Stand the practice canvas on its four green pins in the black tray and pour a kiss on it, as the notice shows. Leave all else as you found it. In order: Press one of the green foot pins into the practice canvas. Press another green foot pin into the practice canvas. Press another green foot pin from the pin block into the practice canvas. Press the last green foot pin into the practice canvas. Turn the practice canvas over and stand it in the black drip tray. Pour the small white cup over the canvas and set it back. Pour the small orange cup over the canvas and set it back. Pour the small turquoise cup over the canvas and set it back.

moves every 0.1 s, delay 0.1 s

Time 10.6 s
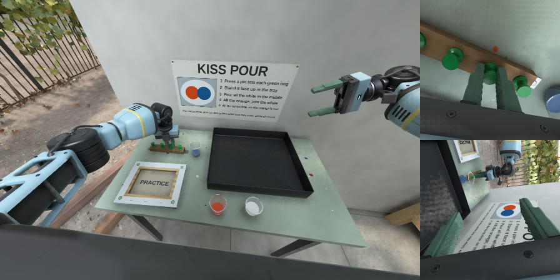C544 R585564355406534507466406503080e622553276 L447641377500600500600500509017e419570308 E506544

L502473497
L509470486
L517475472
L523485462
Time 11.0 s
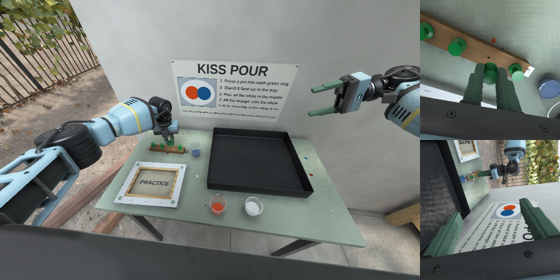C544 R585564355406534507466406503080e622553276 L450631373500600501600500509017e411565306 E506544

L527495458
L528501456
L526502458
L519507469
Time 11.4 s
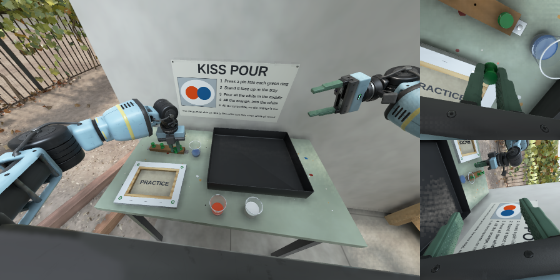C544 R585564355406534507466406503080e622553276 L462628355500600501600500509017e404566304 E506544

L511512482
L506510492
hold
hold
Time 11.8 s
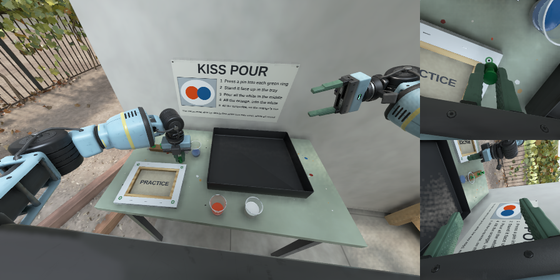C544 R585564355406534507466406503080e622553276 L467632348500600500600500509017e404568303 E506544

hold
L499507499
L499513497
L499515497
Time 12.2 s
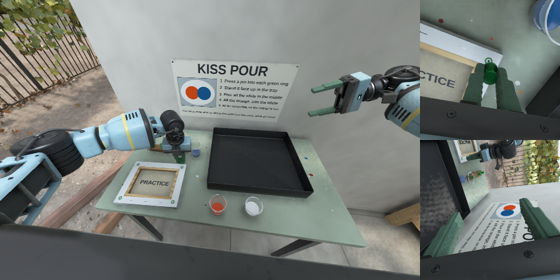C544 R585564355406534507466406503080e622553276 L466635347500600500600500509017e404570303 E506544

L499512499
L500511500
L500509500
L500505500
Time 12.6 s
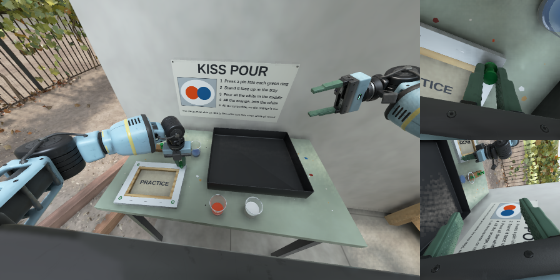C544 R585564355406534507466406503080e622553276 L466639347500600500600500509017e405572302 E506544

hold
hold
L500508500
L500513500
L500516500
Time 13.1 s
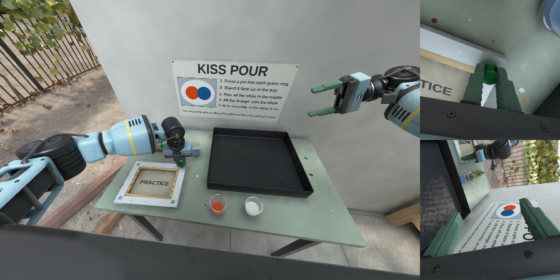C544 R585564355406534507466406503080e622553276 L466640348500600500600500509017e405572303 E506544

L499520500
L499519500
L499515500
L499509500
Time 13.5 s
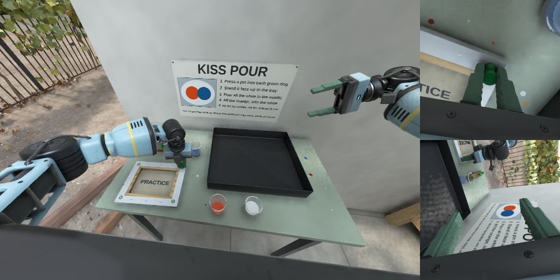C544 R585564355406534507466406503080e622553277 L466642348500600501600500509017e405573303 E506544

L499504500
L499503500
hold
hold
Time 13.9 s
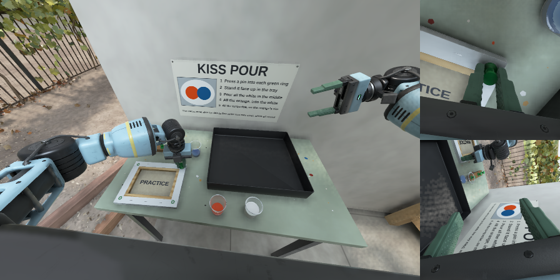C544 R585564355406534507466406503080e622553276 L466642347500600501600500509017e405573302 E506544

hold
L500503500499500500515
hold
hold
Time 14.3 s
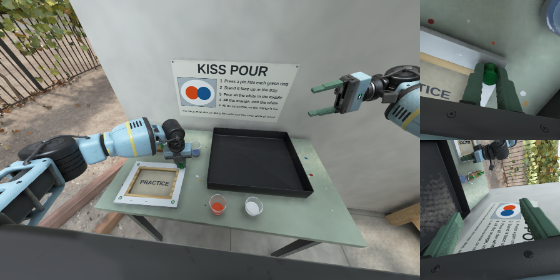C544 R585564355406534507466406503080e622553276 L466642347500600500600500509032e405573302 E506544

hold
L499498500
L499489500
L499478502500500500506
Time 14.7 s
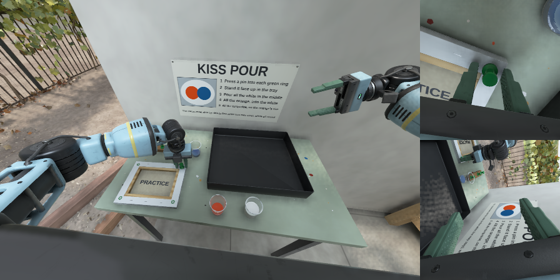C544 R585564355406534507466406503080e622553276 L466640347500600500600500508032e405572302 E506544

L498471510
L496471521
L494482533
L491494543
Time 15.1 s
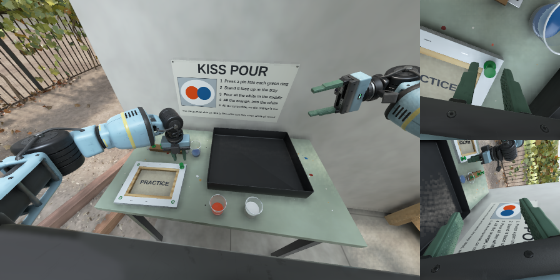C544 R585564355406534507466406503080e622553276 L465630354501600500600499508032e407567305 E506544

L490500546
L491501543
L493504532
L496506520
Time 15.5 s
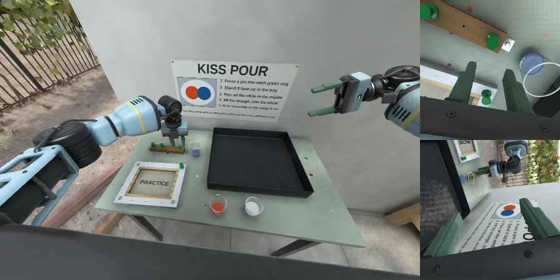C544 R585564355406534507466406503080e622553276 L460629372501600499600500509038e420566309 E506544

L498505509
hold
hold
L500511500
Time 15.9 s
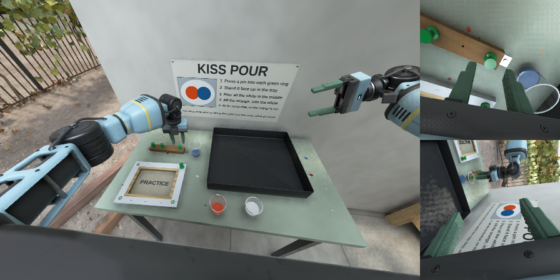C544 R585564355406534507466406503080e622553276 L460631376500600499600500508038e422566309 E506544

L501522500
L501525500
L501520500
L500511500501500500500
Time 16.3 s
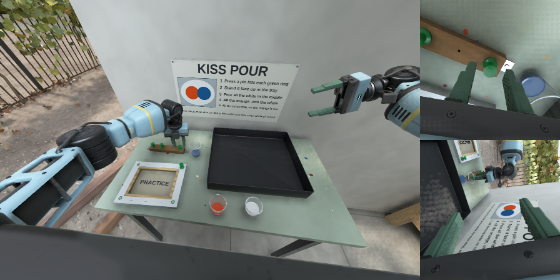C544 R585564355406534507466406503080e622553276 L460639376500600499600500509038e425570309 E506544

hold
hold
L500500500500500500462
hold
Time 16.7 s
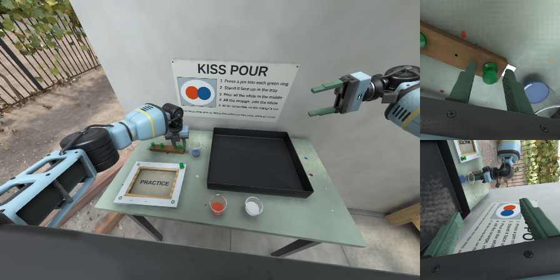C544 R585564355406534507466406503080e622553276 L460641376500600500600500509038e425571309 E506544

hold
hold
hold
hold
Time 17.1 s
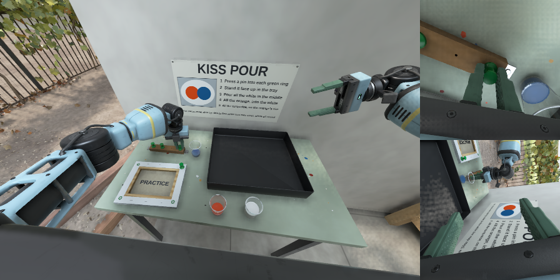C544 R585564355406534507466406503080e622553276 L460641376500600500600500509017e425571309 E506544

L500487500
L500474497
L501470484
L501475470
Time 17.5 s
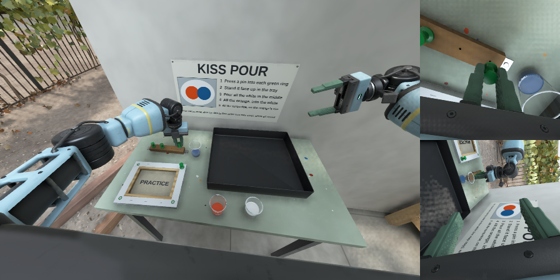C544 R585564355406534507466406503080e622553276 L460632373500600501600500509017e418567308 E506544

L501485458
L502495451499500500500
L503501447
L503501447
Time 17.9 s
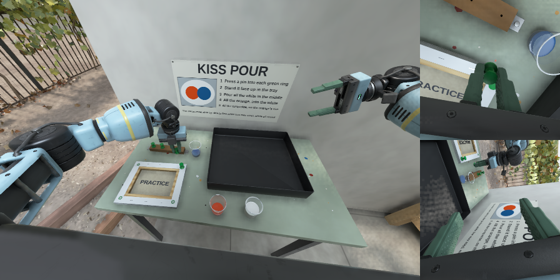C544 R585564355406534507466406503080e622553276 L461628353500600501600500509017e403566303 E506544

L503501447
L503501447e480499489
L503501447
L503501447
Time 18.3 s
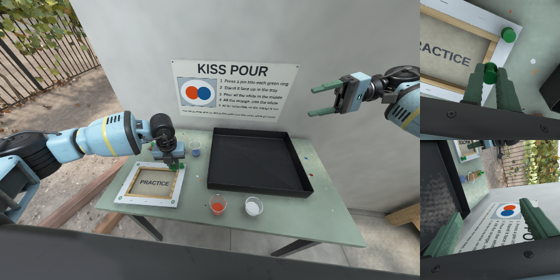C544 R585564355406534507466406503080e622553276 L463628330500600501600500509017e393566297 E506544

L502501447
L502501450
L502506464
L501512479
